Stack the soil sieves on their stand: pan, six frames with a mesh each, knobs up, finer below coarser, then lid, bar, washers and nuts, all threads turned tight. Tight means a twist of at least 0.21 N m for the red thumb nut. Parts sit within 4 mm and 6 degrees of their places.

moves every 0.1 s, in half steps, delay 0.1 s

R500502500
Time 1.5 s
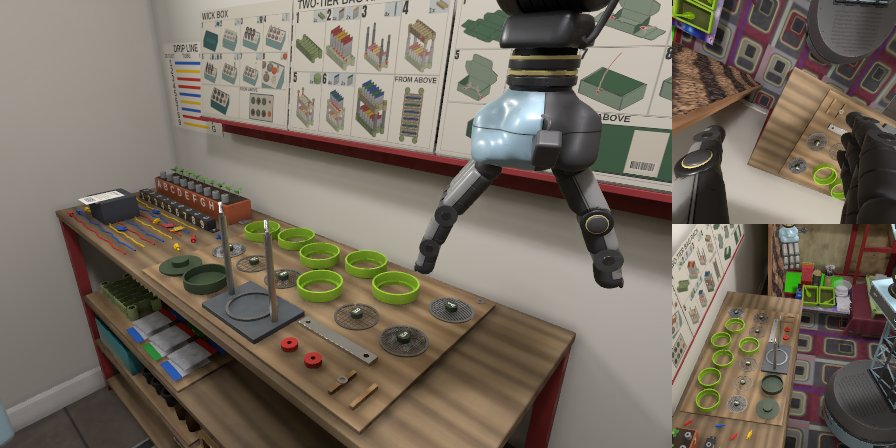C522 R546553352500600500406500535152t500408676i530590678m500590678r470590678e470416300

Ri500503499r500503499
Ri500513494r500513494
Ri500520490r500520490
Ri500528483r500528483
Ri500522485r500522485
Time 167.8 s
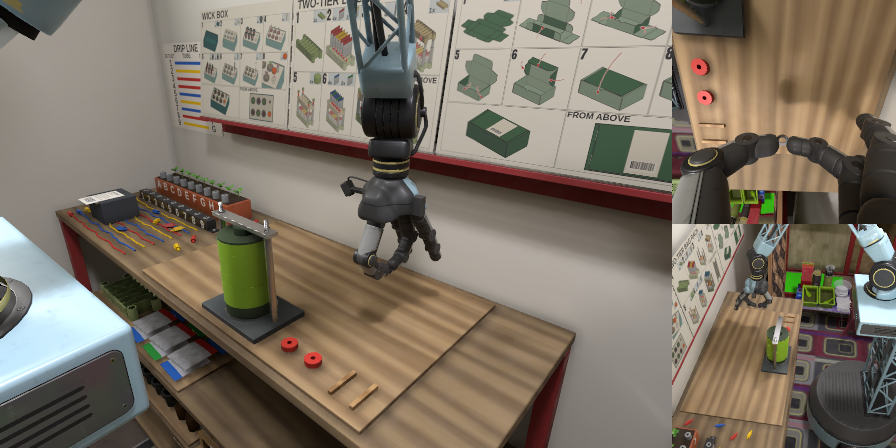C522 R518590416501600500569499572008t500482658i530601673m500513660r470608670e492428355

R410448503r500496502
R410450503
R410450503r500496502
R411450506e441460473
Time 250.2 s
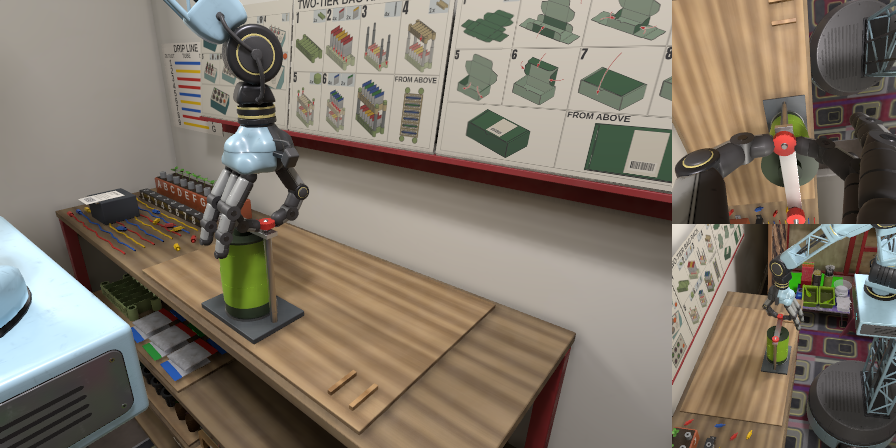C522 R468571418500600500420500441022t500476658i530595677m500522660r470597675e392423383

R500502500500476500500t500499500m500499500
R500504500498462499500t500499499m500500499
R501504498498438499500t500498500m500501499
R501502498500414500500t500496500m500503499
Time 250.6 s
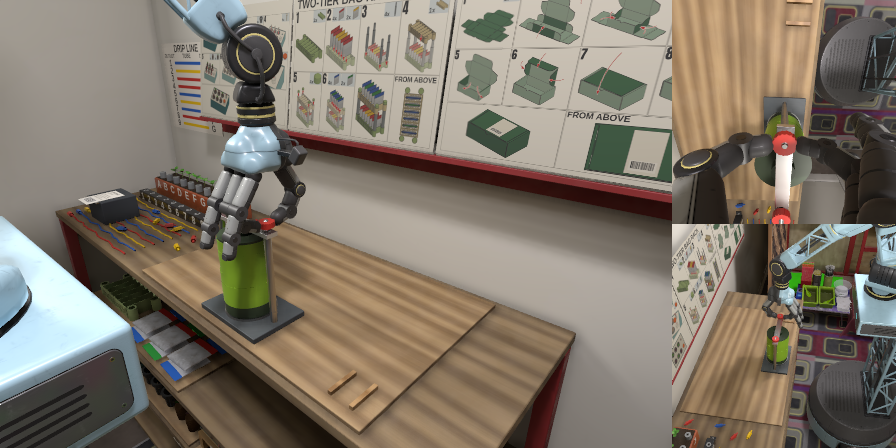C522 R468571418500600500434500425025t500475657i530595677m500524660r470598675e393422383

R503502500499402502500t500496500
R503502500500400500500
R500502500500400500500t500499500i500509496r500507496
R498502499500398500500i500517491r500514491
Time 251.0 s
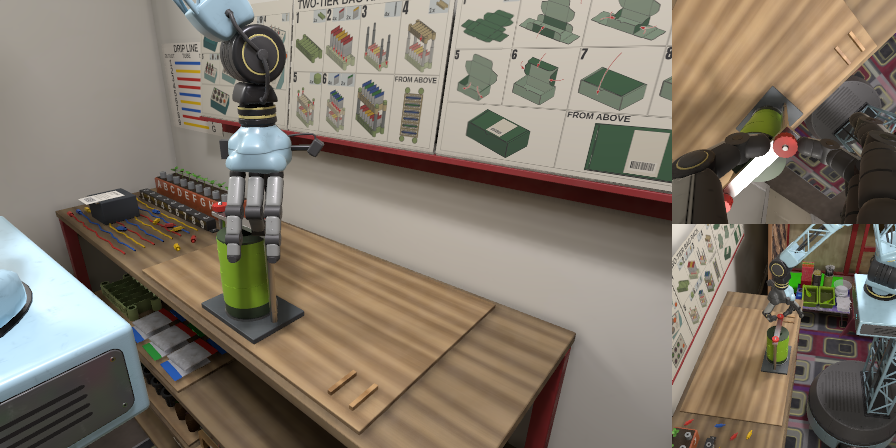C522 R468571418500600500502500400031t500471657i530595677m500526660r470598675e404416377

R500502500500398500500t500501500i500518489r500520487
R500502500500400500500i500514490m500500501r500518487
R500500500500400500500i500513491r500513490e537484475
R501502498500402500500i500511491r500507494
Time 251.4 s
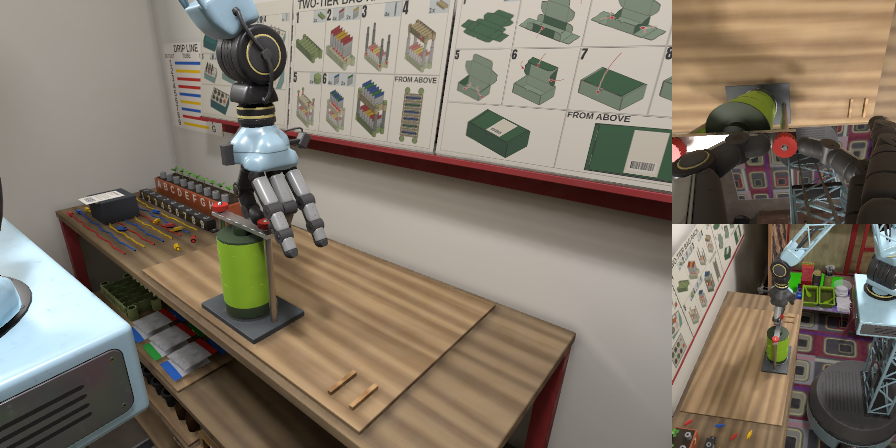C522 R468571418501600500578499437031t500472657i530616664m500526660r470620661e416411371

R501502498499404502500i500508494
R501502498499404502500i500505496r500502498
R500502500500404500500t500500501
R500502500502404501500
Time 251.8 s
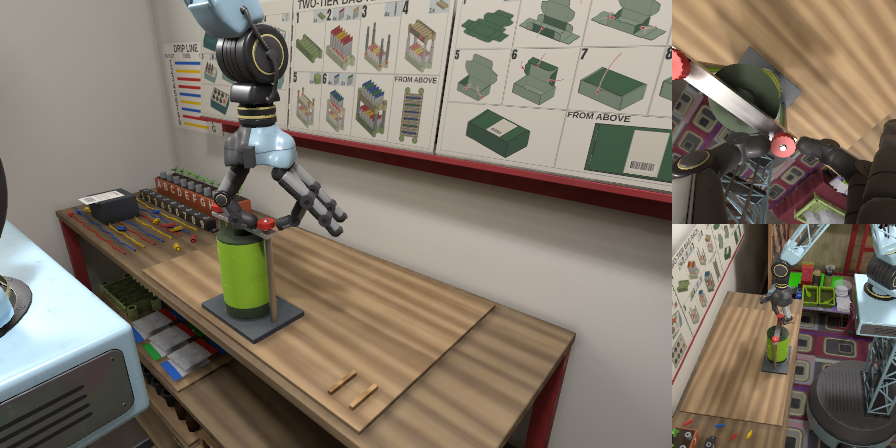C522 R468571418500600500600500497031t500472657i530625657m500526660r470624658e422409368

R500502500499404502500
R501502498500404500500
R500500500500404500500e523494482
R501500498500404500500
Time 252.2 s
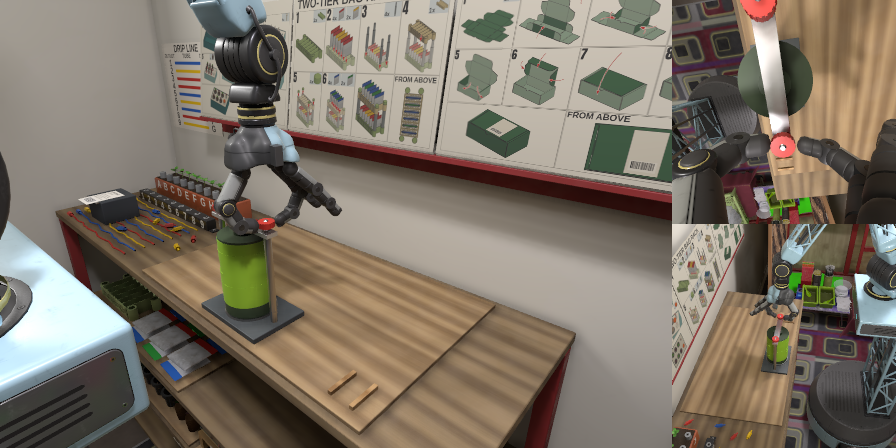C522 R468571418500600500576500565031t500472658i530624658m500526660r470624657e430408364

R500502500500404500500
R500504500500404500500
R501502498499404502500
R501502498499420502500
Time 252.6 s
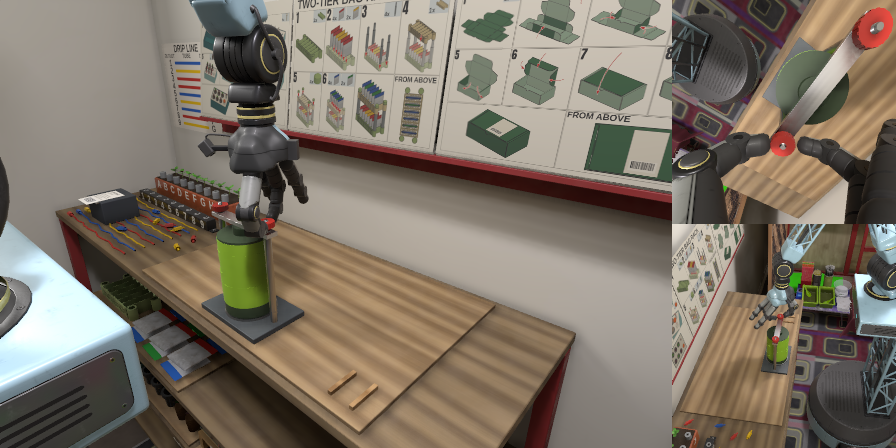C522 R468571418501600500512500599031t500472658i530624658m500526660r470624657e435407361

R500502500500458500500
R500502500500488500500
hold
R500502500
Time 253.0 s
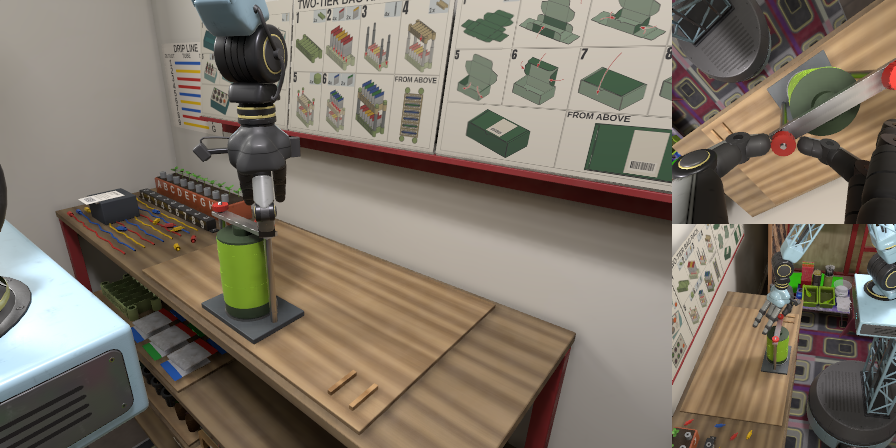C522 R468571418500600500483500599031t500472658i530624658m500526660r470624657e439407360

Rt500503500m500497500
R500502500500506500500t500505500m500495500
R500502500500512500500m500495500
R500502500500520500500t500499500m500495500
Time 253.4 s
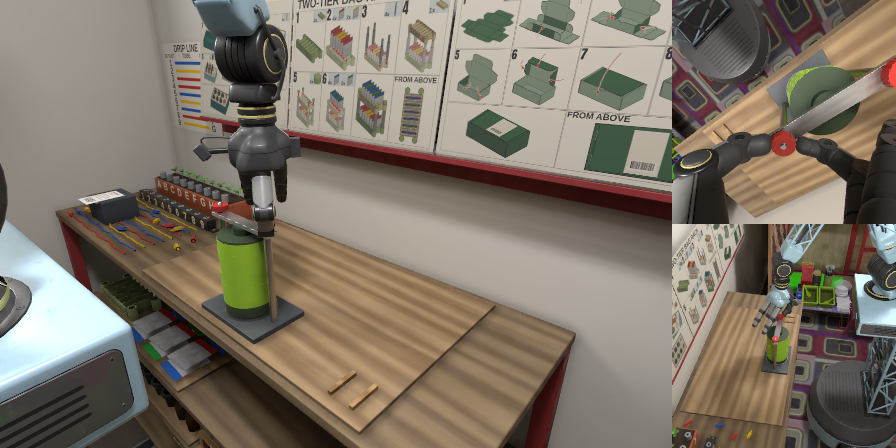C522 R468571418500600500486500599026t500474658i530624658m500523660r470624657e439407360

R500502500500536500500t500500499i500501499m500497499
R500502500500566500500t500505497i500498502m500490495r500495504
R500502500500590500500t500510495i500494505m500484491r500493506
R500502500500598500500t500511494i500491507m500483490r500492506e464500509
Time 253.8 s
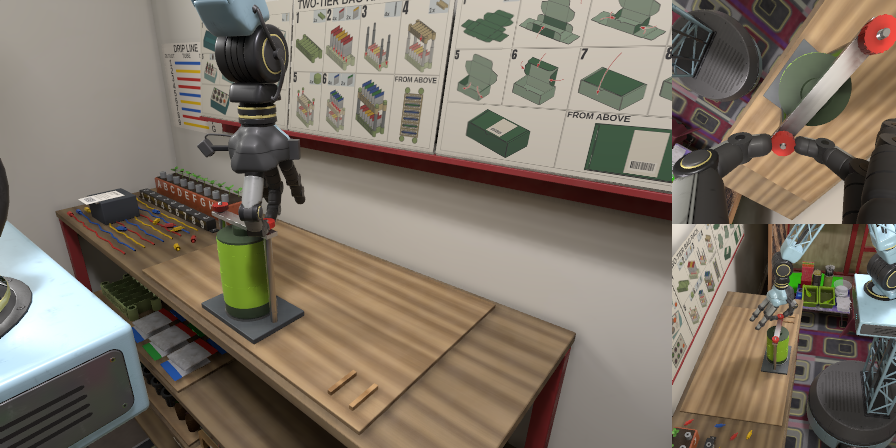C522 R468571418500600500524500597022t500475658i530622659m500521660r470622659e436407361

R500502500500598500500t500512494i500491507m500482490r500492506
R500500500501598498500i500494505m500482491r500492506
R500500500501598498500i500497502r500492505
R500500500500598500500r500492505
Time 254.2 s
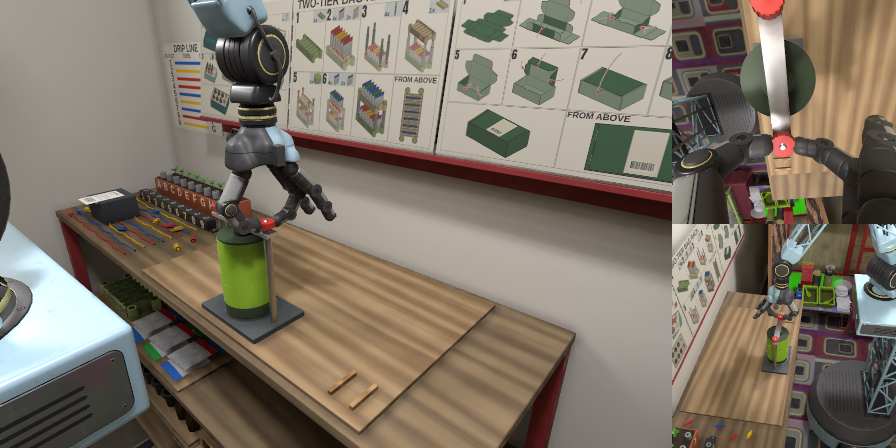C522 R468571418500600500584500554021t500476657i530610669m500520659r470613666e430408364

R499502502500598500500i500499501r500492505
R499502502500598500500i500497502r500492505
R499500502500598500500r500492504e458506515
R499500502500596500500t500511495i500499501r500491504
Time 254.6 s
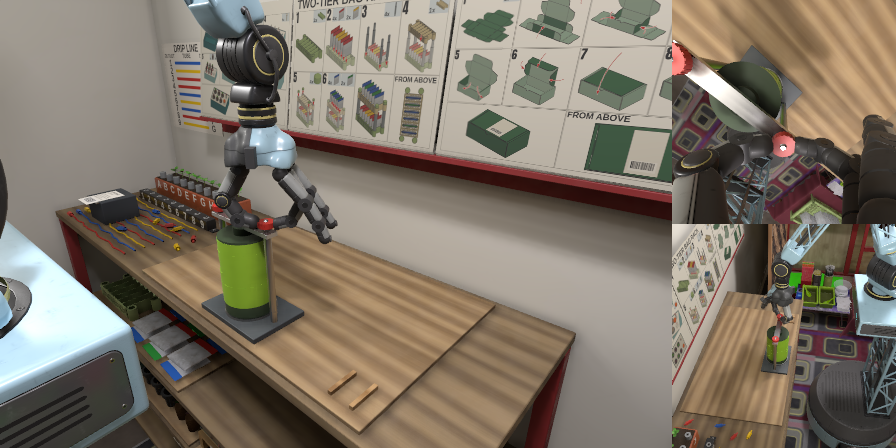C522 R468571418500600500598500482021t500476657i530607671m500520660r470603672e423409367

R499500502500596500500
R500502503500598500500
R500502503500598500500
R500500503500598500500
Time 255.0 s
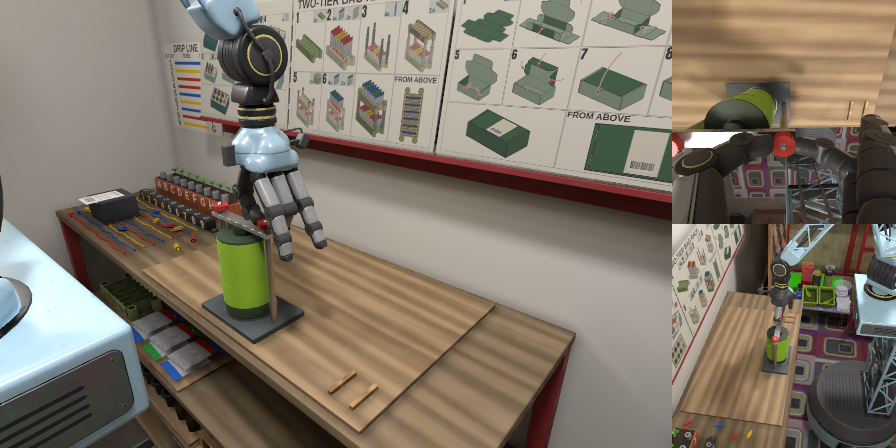C522 R468571418500600500560500420021t500476657i530606672m500520660r470596675e415411371

R500502503500598500500
R500502503500598500500e444522524
R502502501500598500500
R502502501500598500500
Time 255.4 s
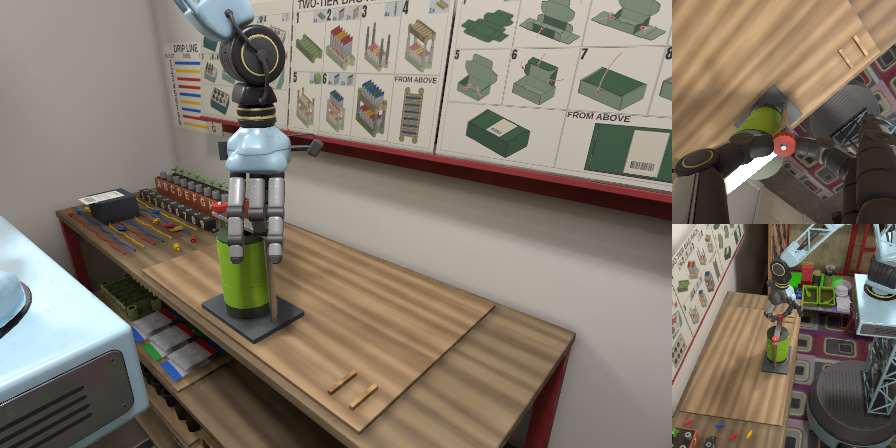C522 R468571418500600501490501401021t500477657i530606672m500521660r470595675e405415376

R502500501499598502500
R502502501499598502500
R502502501498582499500
R502500501498544499500
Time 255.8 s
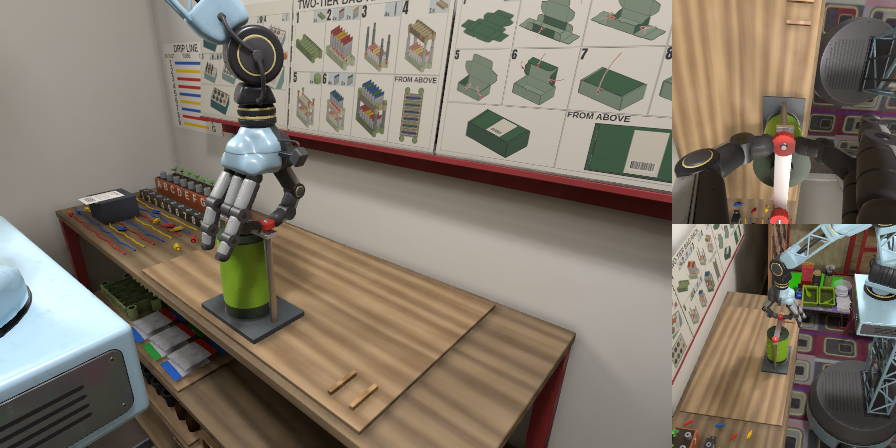C522 R468571418500600500426500433021t500477657i530606672m500521660r470595675e394422382

R502502501500512500500
hold
hold
R502502501500496500500t500506497m500488494
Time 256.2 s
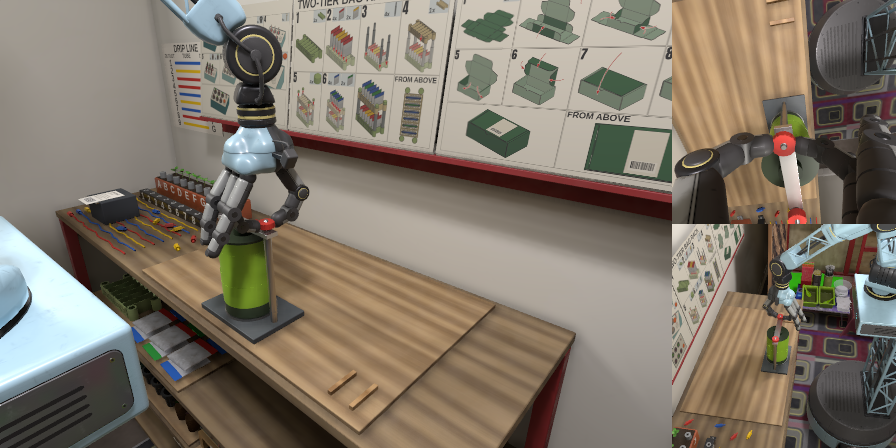C522 R467571418500600500418500443020t500477657i530606672m500521660r470595675e390424384

R502500501500494500500t500501499i500501500m500497499
R502502501500492500500t500499500m500500501
R502502501500488500500m500500499
R500502500500478500500t500499500i500500501m500500499
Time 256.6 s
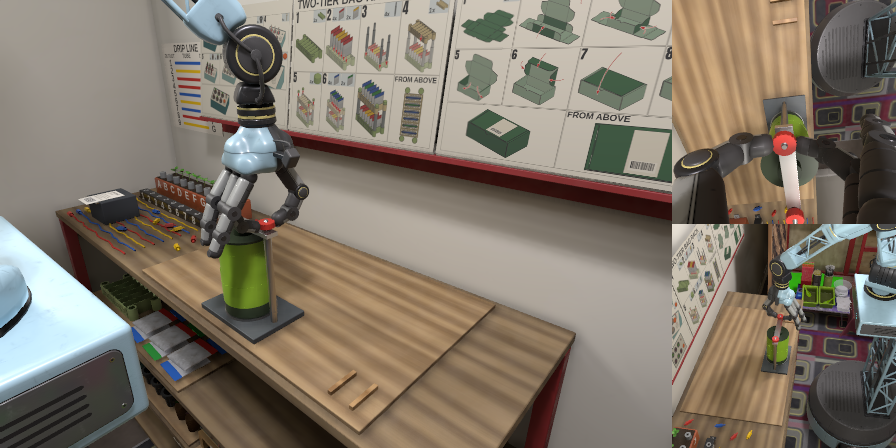C522 R468571418500600500420500440024t500475658i530606672m500523661r470595675e391423384

R501504498498462499500t500499500i500498502m500500499
R501504498498436499500t500495500i500501500m500503499r500502499
R500502500500414500500
R501502498500404500500i500503498
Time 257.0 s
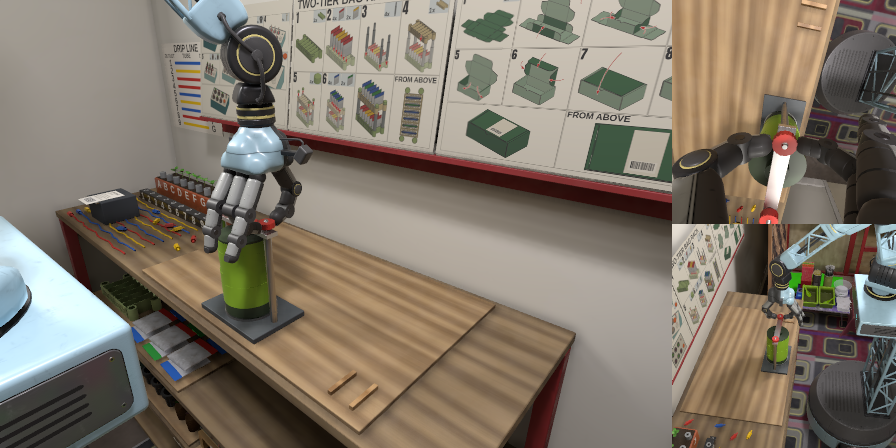C522 R467571418500600500448500415029t500473658i530605672m500525660r470596675e395421381

R501502498500400500500t500499500m500501500
R500502500500398500500t500501500i500508495r500511495
R500500500500398500500i500507495r500518490
R501500498499398502500i500512491m500499500r500516490e540482474
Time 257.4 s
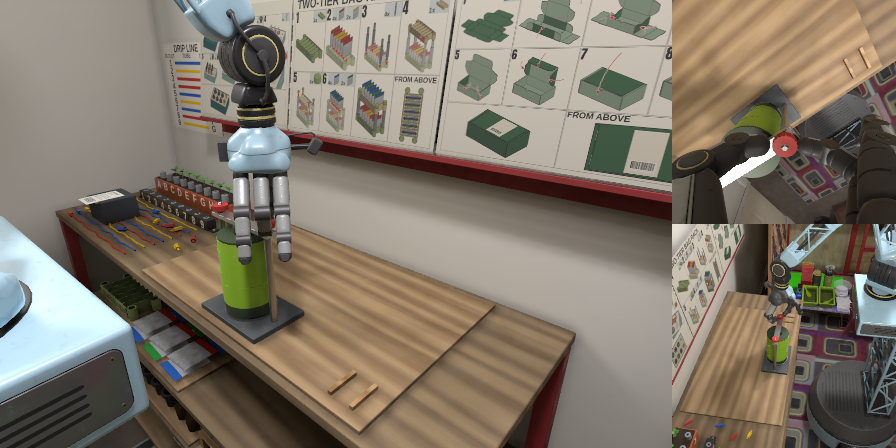C522 R468571418500600500522500402031t500471657i530609670m500526660r470603672e407414375

R500502500500400500500i500510493r500515489
R500502500500400500500i500510492r500511492
R501502498500402500500i500507494
R500502500500404500500i500505496r500504496
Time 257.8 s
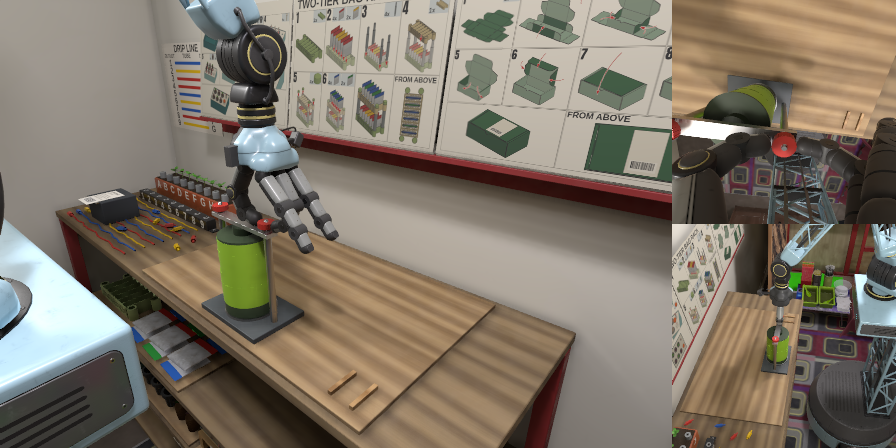C522 R468571418500600500584500445030t500472657i530621661m500526660r470622659e416411371

R500502500500404500500r500502498
R500502500500404500500
R501502498499404502500
R501502498499404502500
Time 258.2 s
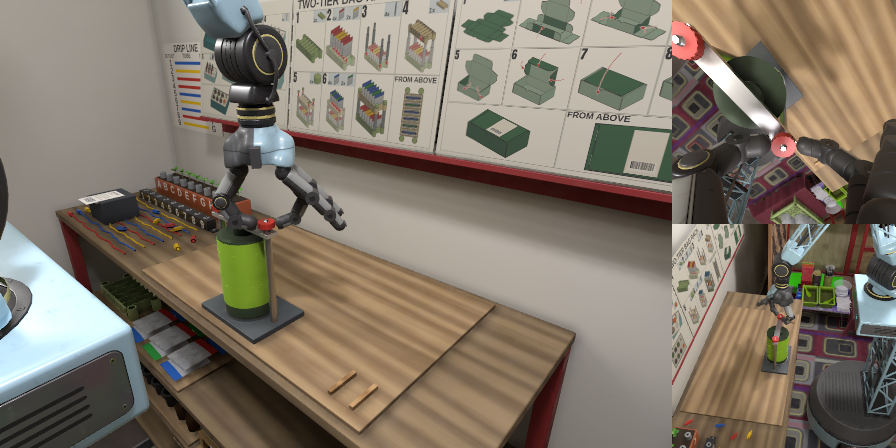C522 R468571418501600500599499516030t500472658i530624657m500525660r470625657e424409367

R500502500500404500500
R500500500500404500500
R500502500500404500500
R500502500500404500500e525494486
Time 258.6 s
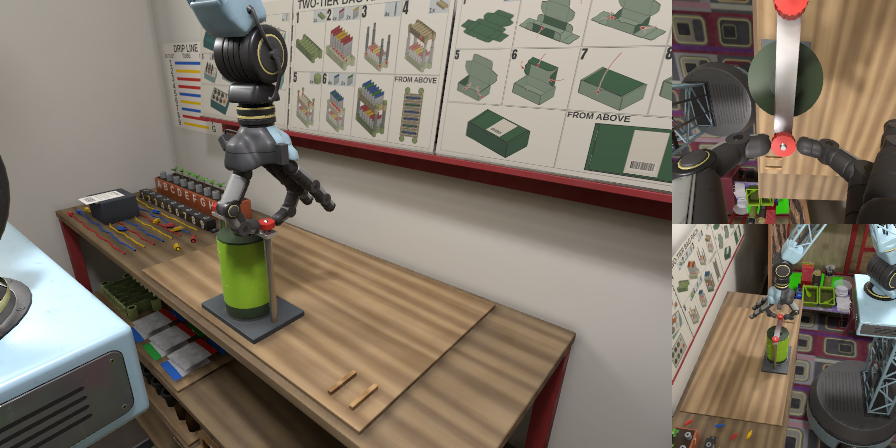C522 R468571418501600500562500578030t500472658i530624657m500525660r470625657e431408363

R501502498499404502500
R500502500499404502500
R501502498500420500500
R500502500502458501500
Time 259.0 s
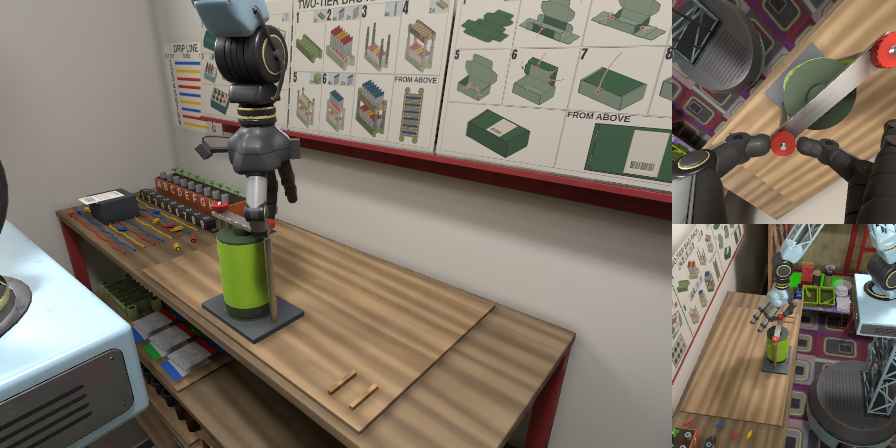C522 R468571418500600500495500600030t500472658i530625657m500525660r470625657e437407361

hold
R500502500500500500500
hold
hold
